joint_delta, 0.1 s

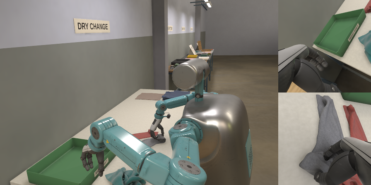R joints 77 65 -80 111 77 -69 2, 441 -294 832, -27 -27 -92, 65 65 -39, 26, tips 15 27 124, 21 67 125, 4 67 125. L joints 88 115 -58 125 106 -67 2, 348 450 1060, -1 0 -100, -98 21 1, 50, tips 15 -15 125, 21 -79 125, 4 -79 125. Torso joints 248. Base. Camera -170 957 1539, 50 -82 -26, -86 -51 -5

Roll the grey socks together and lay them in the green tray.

R512475496484500461505505t500497500i500503500m500502500 L501501500501501500500501i500500500m500500500 B500500500
